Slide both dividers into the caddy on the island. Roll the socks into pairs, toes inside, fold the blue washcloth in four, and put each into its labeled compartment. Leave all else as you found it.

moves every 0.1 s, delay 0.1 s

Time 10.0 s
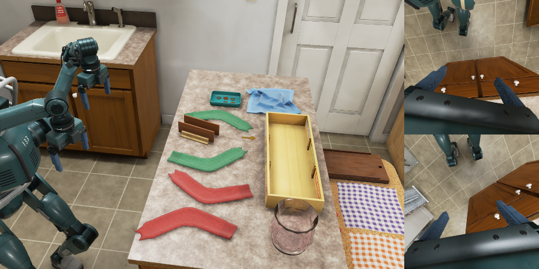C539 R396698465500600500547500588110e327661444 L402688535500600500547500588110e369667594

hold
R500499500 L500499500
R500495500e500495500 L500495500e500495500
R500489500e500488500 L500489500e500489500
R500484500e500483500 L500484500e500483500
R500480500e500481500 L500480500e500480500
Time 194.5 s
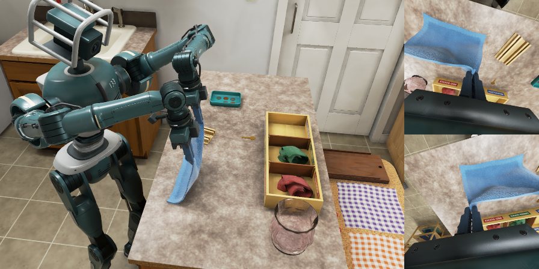C539 R493679445521598497514500599004e410639431 L500679493521598497513500599003e501637567

hold
R501501500
hold
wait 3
R505510500500501501500 L508509499500502501500
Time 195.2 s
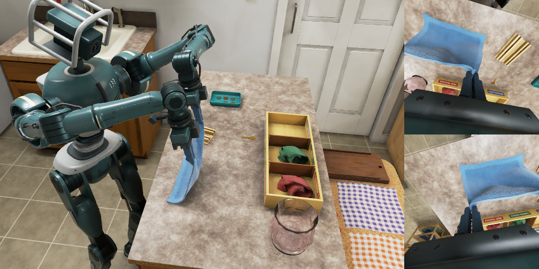C539 R494680445521598497514500599004e410639432 L500679493521598497513500599003e501637567

R509521499500503502500e510506505 L515519498501503502500
R511531499500504502500 L519529497501503503500
R507535499500503502500 L517533498500503502500
R500538500500502501500 L507536499500503501500
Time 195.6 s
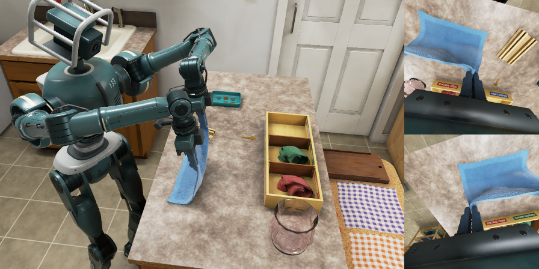C539 R497687445518598497517500599004e413642433 L505686492518598497516500599003e504641567

R494538501 L497537501
R491537501 L492539501e505512501
R490536501501500500500 L490538502e504511500
R484532503 L485533503e503509499
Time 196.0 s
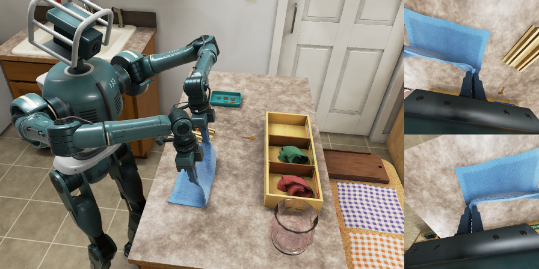C539 R495704445517598496519501598004e413648429 L505702492517598497519500598003e507648568

R477526504 L479528504
R474521504 L474523504
R476519504 L475520504
R482517504 L481518503
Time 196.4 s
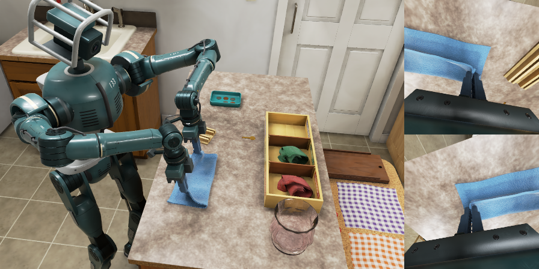C539 R487716447518598497518500598004e408651423 L497715494518598497518500598003e508651567

R488515502 L487516503
R491514501e497502497 L490515502
R492513502500500500534e497500498 L492513501500500500534
R495508501 L495508501
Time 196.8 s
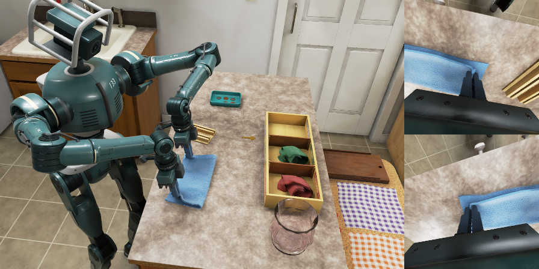C539 R481722448517598497518500598004e404652420 L490722495518598497518500598003e508654565

hold
R500501500500500501500
hold
hold
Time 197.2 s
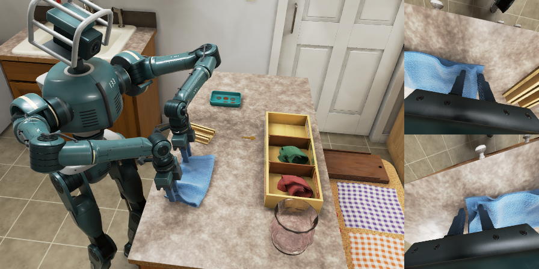C539 R479724448518598497519500598035e404652420 L489724495518598497518500598032e509654564

hold
hold
hold
hold
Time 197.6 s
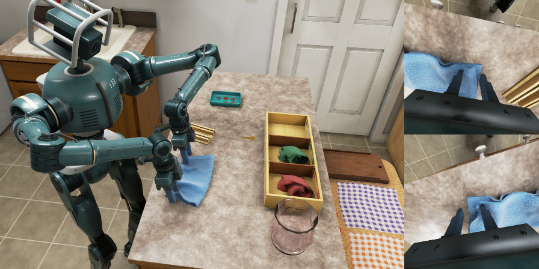C539 R479724448517598497519500598038e404652420 L489724495518598497518500598037e509654564

R500491501 L500491500
R500480501 L500481500
R500471500 L500474499
R500467498 L499471499500500501517
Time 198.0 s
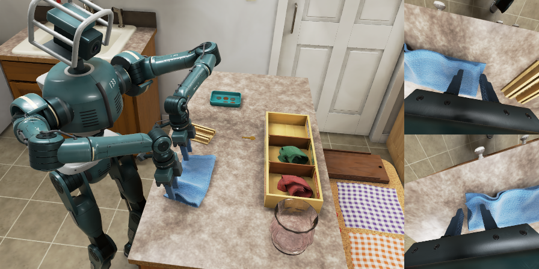C539 R479719448517598497518500598038e403651420 L489719495518598497518500598037e508653565

R500462496 L500469497e495485502
R499458494 L503471492500500502500e494485496
R498453491 L506482477501500504500
R495453488 L510493463502500507500
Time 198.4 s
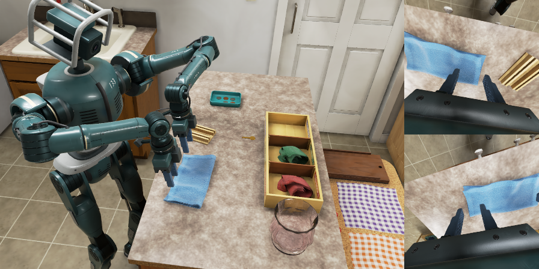C539 R479704447517598497519500598038e400644421 L489708494516599497518500598055e506647565

R486459483 L512500456502500508500
R474467479e471487492 L512501457501500508500
R463477477e462492487 L509500466501500506500
R458486476e457498485 L506500476500500504500
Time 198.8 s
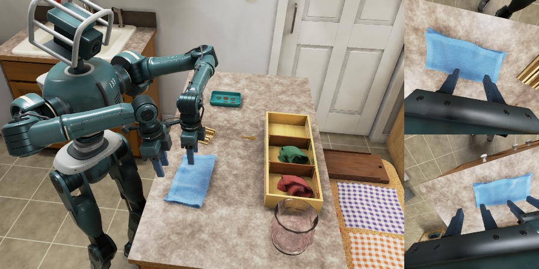C539 R471685439517598497519500598038e392638419 L494706475503600500518499598054e505649551

R456491476e456503485 L503501487
R456492476e455505487 L501501496500500501500
R456492476
R456491475
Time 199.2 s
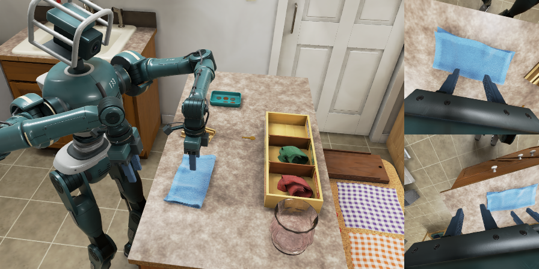C539 R452681428518598497518500598038e373639413 L495706470500600501518500598054e503651544

R457491475
R458492477
R465493481
R475495486e477506501
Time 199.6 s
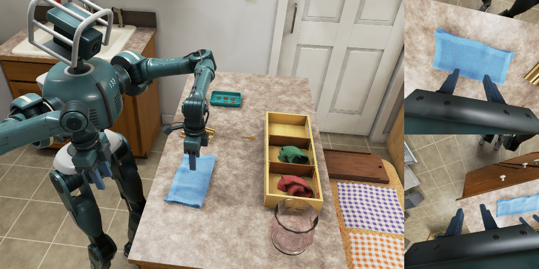C539 R435678419517598497519500598038e355644410 L495706470500600500518500598054e503651544

R487498493 L501500500
R496499498
hold
hold
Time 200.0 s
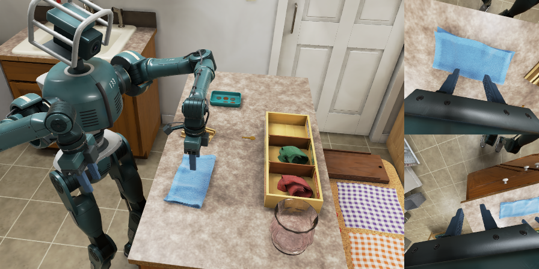C539 R428676416517598497518500598038e348646411 L496706470500600500518500598054e503651544

L498508500
L495518500500501500500
L493528500500502500500
L492534500500503500500
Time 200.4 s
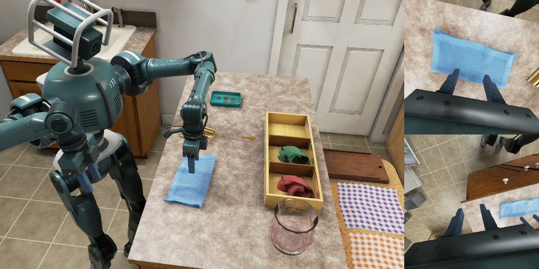C539 R428676416517598497519500598038e348646411 L494711470500600500519500598054e504653544

L495532500e502511497
L497526500
L499519500
L500514500
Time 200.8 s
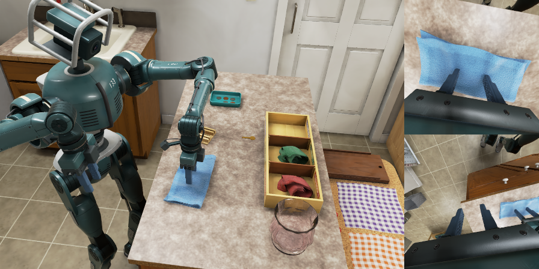C539 R428676416517598497519500598038e348646411 L492724470500600500522500598054e505658543

L500507499
hold
L500504500500500500490
L500503500500500500490
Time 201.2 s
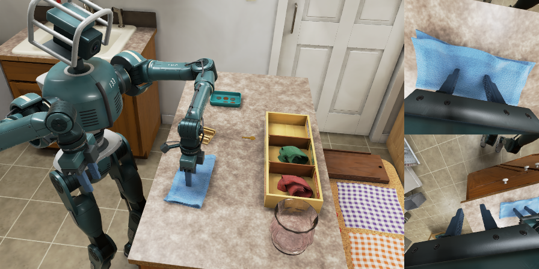C539 R428676416517598497519500598038e348646411 L492725470500600500521500598054e505659543

L501503500500500500490
L501503500500500500490
L500503500500500500490
L500503500500500500490
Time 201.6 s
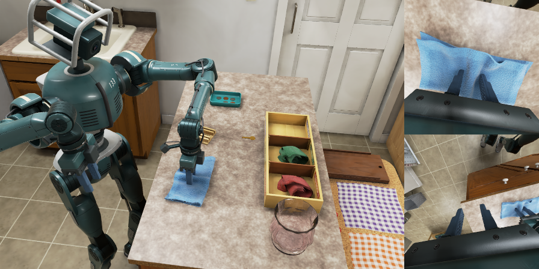C539 R428676416517598497519500598038e348646411 L492725470500600500522500598033e505659543

L500503500500500500490
L500503501500500500490
L501503501501500501490
L501504500501500501491
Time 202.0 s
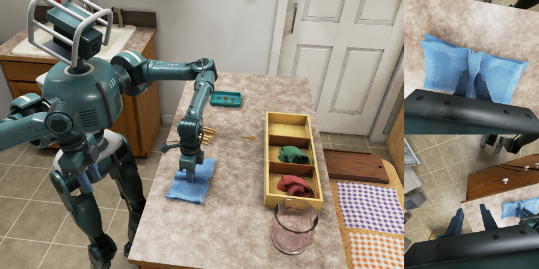C539 R428676416517598497519500598038e348646411 L492725470501600500522500598015e505659543

L500504500500500500492
L500504500500500500494
L500504500500500500494
L500504500501500500495
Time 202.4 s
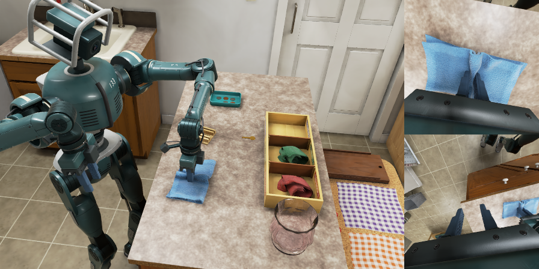C539 R428676416517598497519500598038e348646411 L492725470500600500522500598010e505660543

hold
hold
hold
hold
L500491500
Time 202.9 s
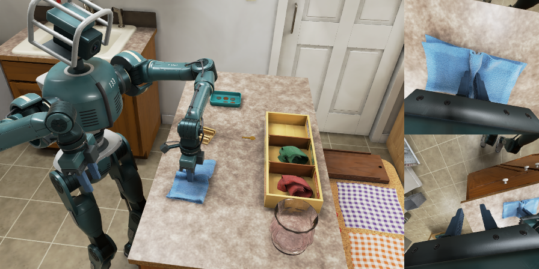C539 R428676416517598497519500598038e348646411 L492725470501600500522500598010e505659543

L500478500
L500467500
L500462501e496481503
L500460500e495480503
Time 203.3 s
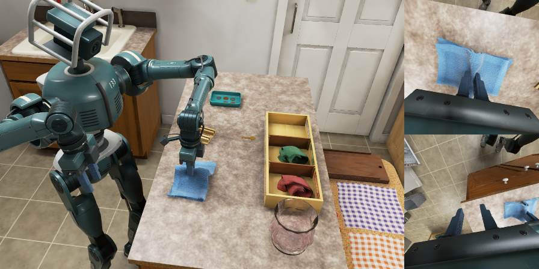C539 R428676416517598497519500598038e348646411 L492715470500600500522500598010e504656543

L500460500e494481501
L499461500e494483501
L501462502500501500500e494484502
L511470513502508497500e498487510
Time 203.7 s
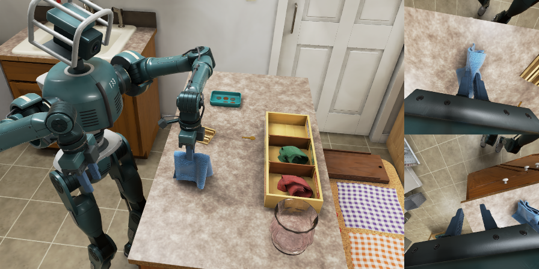C539 R428676416517598497519500598038e348646411 L492698470500600500522500598010e502648544

L522481527504516495500e503491520
L530491537506522492500
L535498543507525491500
L537500545507527490500
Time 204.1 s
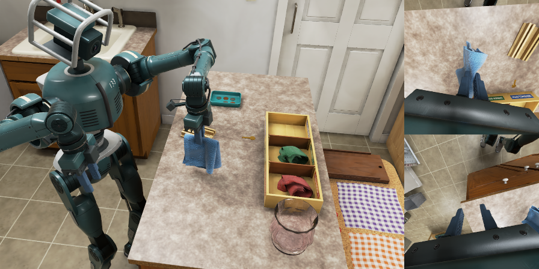C539 R428676416517598497519500598038e349646411 L502691482510599505545491589010e503644552

L537500545507527490500
L537500544508527490500e504502541
L537500543508527490500e502503543
L537499543508528490500e500507545
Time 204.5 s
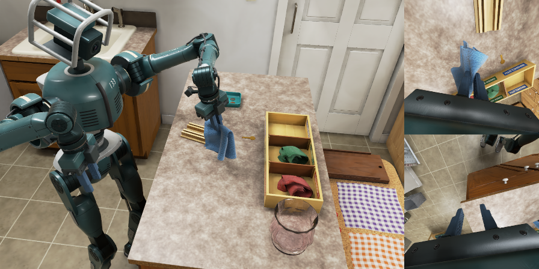C539 R428676416517598497519500598038e348646411 L518691501526596507574475563010e506646569

L537500543508528491500e498511546
L537500543507527491500e495513547
L536499542507527490500
L536499542507527490500
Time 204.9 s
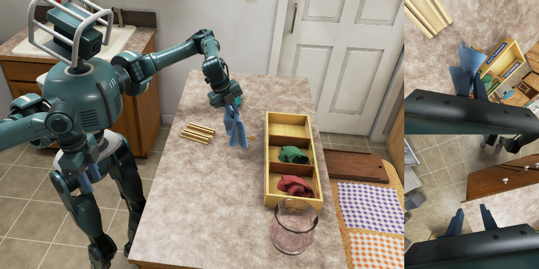C539 R428676416517598497519500598038e348646411 L534691519541591502588460527009e505650589

L535500540507526490500
L528502532506521492500
L519503522505515494500
L509503511503508497500
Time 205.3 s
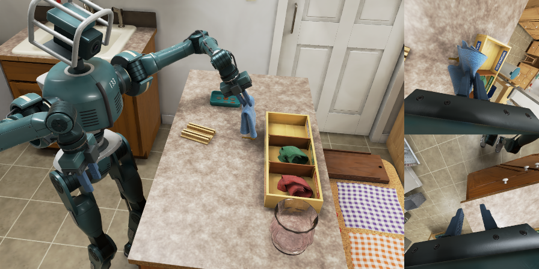C539 R428676416517598497519500598038e348646411 L547691535552585494585448493009e500659608

hold
L500500500
hold
hold
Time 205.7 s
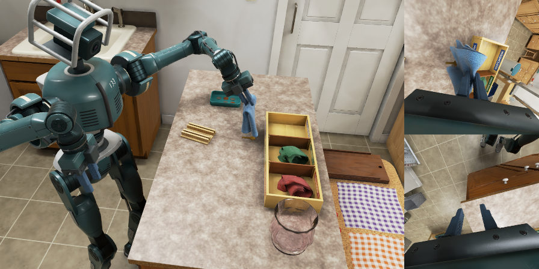C539 R428676416517598497519500598038e348646411 L549692536553585493584447489009e499660611

hold
hold
hold
hold
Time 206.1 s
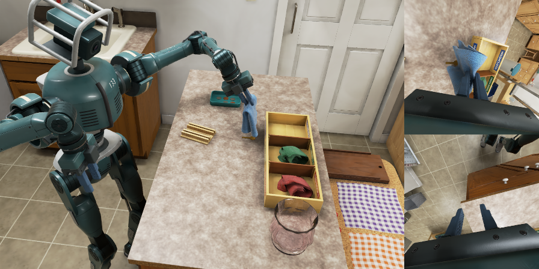C539 R428676416517598497519500598038e348646411 L549692536553585493584447489009e499660611

hold
hold
hold
hold
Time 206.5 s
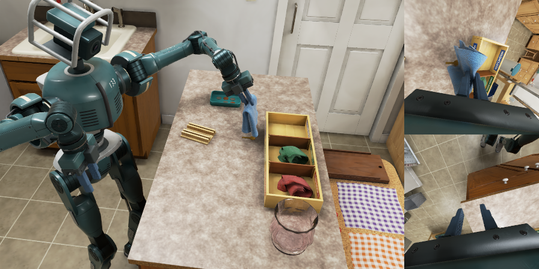C539 R428676416517598497519500598038e348646411 L549692536553585493584447489009e499660611

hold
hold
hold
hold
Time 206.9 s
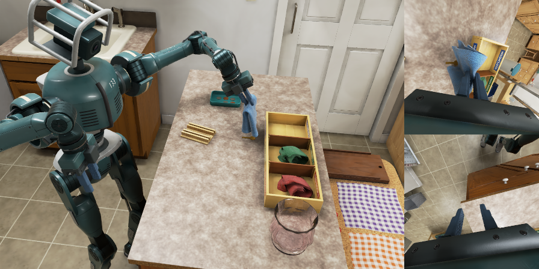C539 R428676416517598497519500598038e348646411 L549692536553585493584447489009e499660611

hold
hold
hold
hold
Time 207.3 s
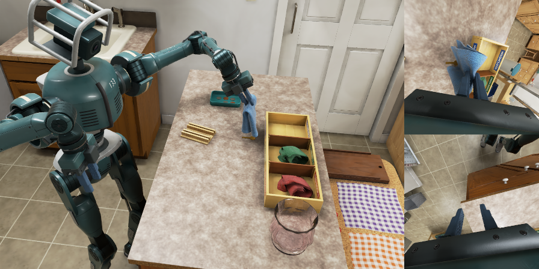C539 R428676416517598497519500598038e348646411 L549692536553585493584447489009e499660611

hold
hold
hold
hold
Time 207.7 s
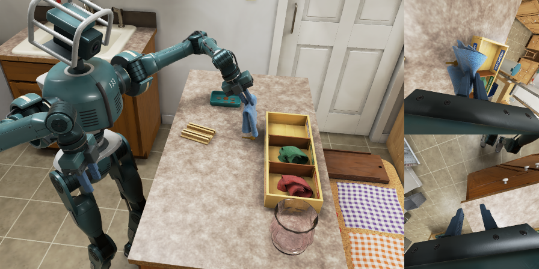C539 R428676416517598497519500598038e348646411 L549692536553585493584447489009e499660611

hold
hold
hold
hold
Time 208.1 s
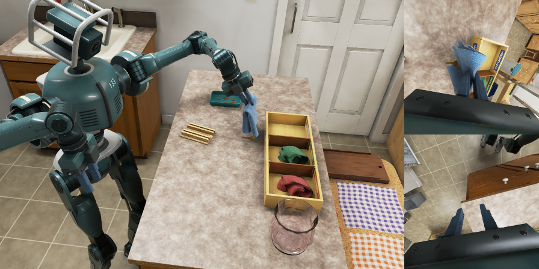C539 R428676416517598497519500598038e348646411 L549692536553585493584447489009e499660611

L509505502
L519509503
L529510501
L535508497e506496488
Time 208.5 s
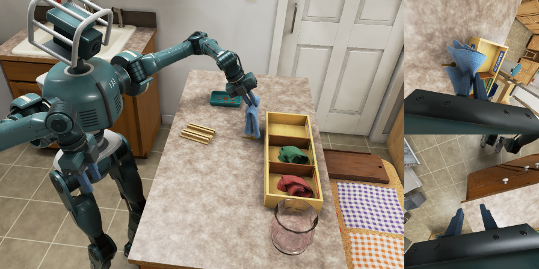C539 R428676416517598497519500598038e348646411 L554694537552585493584447489009e499661610

L537506495500501499500e507494485
L537504495
L536506495
L535508495
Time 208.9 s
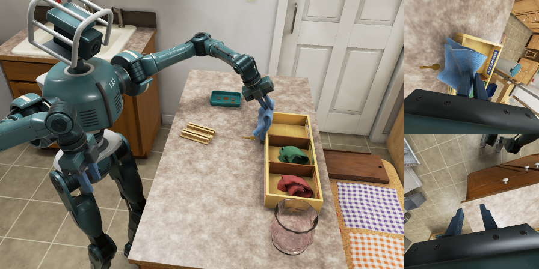C539 R428676416517598497519500598038e348646411 L568697535552585493584447489009e503659604

L532509495
L530511496
L528513496
L527514497501500499500
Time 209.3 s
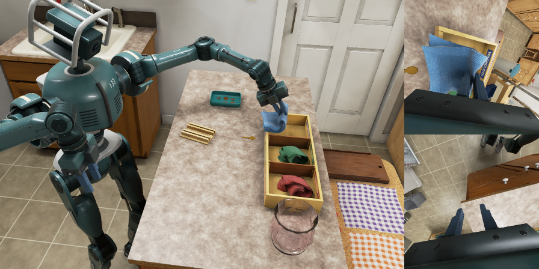C539 R428676416517598497519500598038e348646411 L584702533552585492584447489009e506660595

L525515497
L522516497
L519517498
L515518498
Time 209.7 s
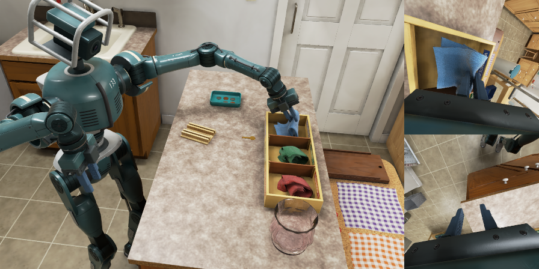C539 R428676416517598497519500598038e348646411 L593708532552585493584447488009e509663587

L508519499
L500518500e500504501
L496516500e499501504
L495514500500500500517
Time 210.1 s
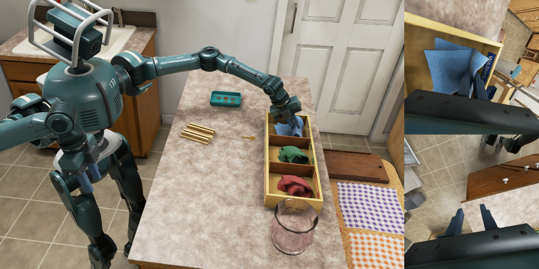C539 R428676416517598497519500598038e348646411 L596717531553585493584447488009e510666583

L496510501
hold
hold
hold
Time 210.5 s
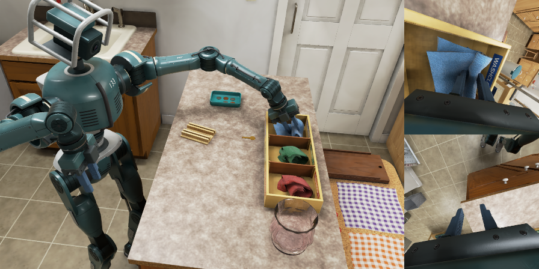C539 R428676416517598497519500598038e348646411 L595720531553584493584446489026e510666584

hold
L498492500
L496482501
L495475501
L494472501
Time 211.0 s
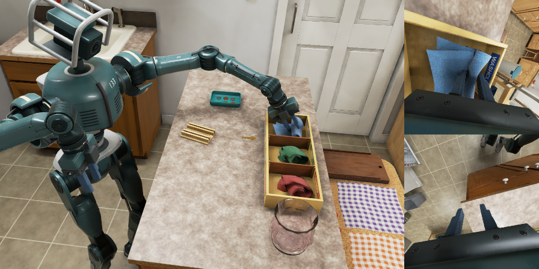C539 R428676416517598497519500598038e348646411 L595718531553585493584447488026e510665585

L491471501
L488469501
L483464502
L477461503e493484514
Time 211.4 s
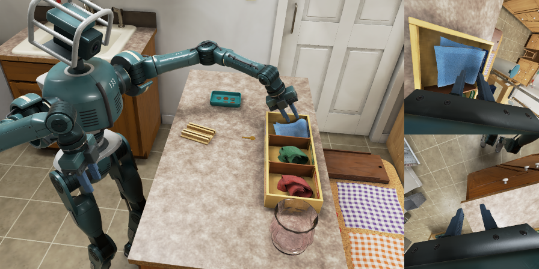C539 R428676416517598497519500598038e348646411 L591704532553585493584447488026e508661588

L475460504e492484515
L475461503e493485511
L480468502499500501500
L486478502
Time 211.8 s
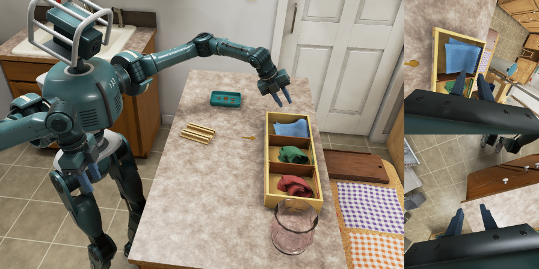C539 R428676416517598497519500598038e348646411 L581687533553584493584446488026e505655594

L493488501
hold
hold
hold
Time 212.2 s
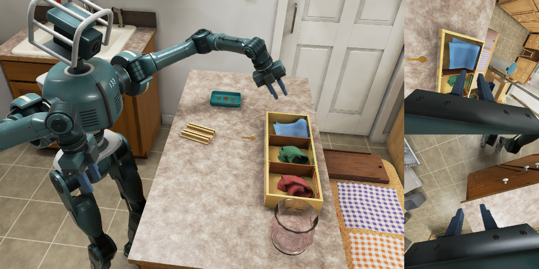C539 R428676416517598497519500598038e348646411 L577680534553585492584447488026e504653596

hold
L502504500497493501524
L505508499493486502500
L508511498489479503500
L509512498487474504500
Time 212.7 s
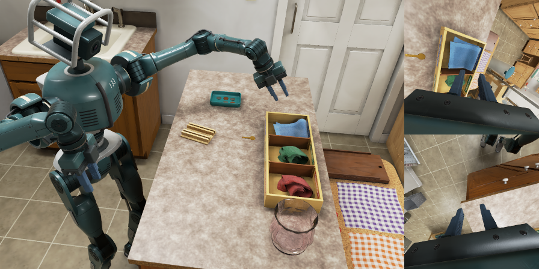C539 R428676416517598497519500598038e348646411 L578682534552585494585448500036e505653595

L509514499486472505500
L509515498485471505500
L510515498485471505500e503501488
L510514498486472504500
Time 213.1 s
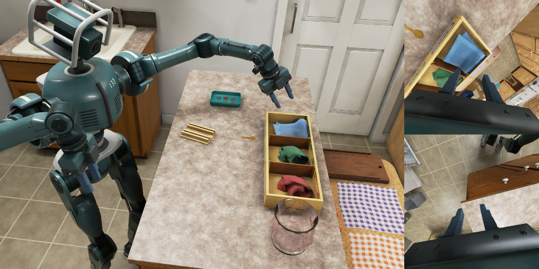C539 R428676416517598497519500598038e348646411 L582688533548588497580458544050e507655590

L509513498486472504500
L509514498485471505500
L509514498485471505500
L509515497486472504500
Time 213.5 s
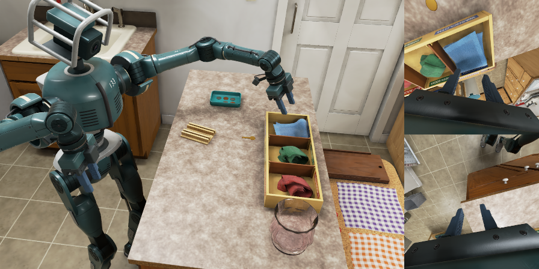C539 R428676416517598497519500598038e348646411 L586694532542591498555476580050e508656584

L511518497487473504500
L513521497488476504500
L515525497492485502500
L515529498496493500500
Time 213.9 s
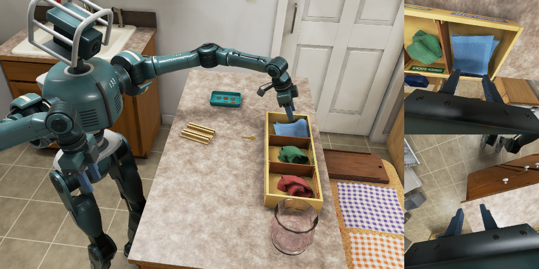C539 R428676416517598497519500598038e348646411 L590702531538593496519496598050e510660577

L513528499
L510526499
L506521499e501507493
L502517499
